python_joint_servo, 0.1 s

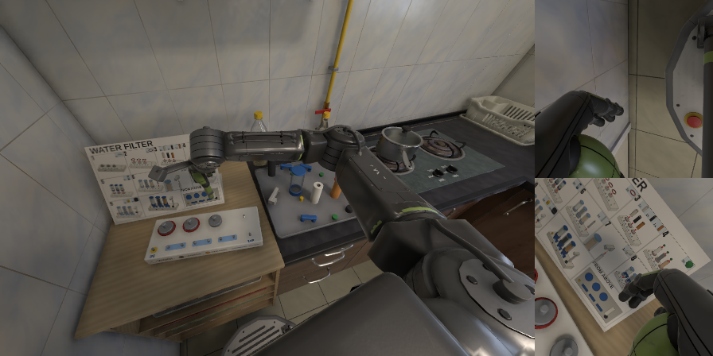R joints 83 24 -81 104 51 -83 66, 512 -14 1038, 0 -1 -100, 98 21 0, 72, tips 15 3 124, 24 90 125, 6 90 125, -10 40 66, -21 39 60. L joints 23 28 -122 58 59 -36 102, 28 258 487, -76 -24 -61, -39 -59 71, 96, tips 15 12 123, 21 -106 124, 4 -106 125, -13 -107 122, -28 -104 102. Torso joints 472. Base. Head -25 45. Camera 96 -33 1444, 64 -30 -71, -42 -91 0
right.servo_j([1.447, 0.424, -1.411, 1.815, 0.892, -1.441, 1.157])
right.gripper.move(0.072)
right.move_thumb(0.015, 0.003, 0.124)
right.move_index(0.024, 0.090, 0.125)
right.move_middle(0.006, 0.090, 0.125)
right.move_ring(-0.010, 0.040, 0.066)
right.move_little(-0.021, 0.039, 0.060)
left.servo_j([0.407, 0.487, -2.128, 1.016, 1.021, -0.630, 1.786])
left.gripper.move(0.096)
left.move_thumb(0.015, 0.012, 0.123)
left.move_index(0.021, -0.106, 0.124)
left.move_middle(0.004, -0.106, 0.125)
left.move_ring(-0.013, -0.107, 0.122)
left.move_little(-0.028, -0.104, 0.102)
torso.move(0.472)
base.move(0.000, 0.000, 0.000)
head.move(-0.436, 0.785)

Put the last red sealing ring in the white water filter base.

right.servo_j([1.452, 0.537, -1.388, 1.892, 0.894, -1.532, 1.248])
left.servo_j([0.403, 0.480, -2.126, 1.002, 1.029, -0.626, 1.777])
torso.move(0.474)
head.move(-0.434, 0.785)
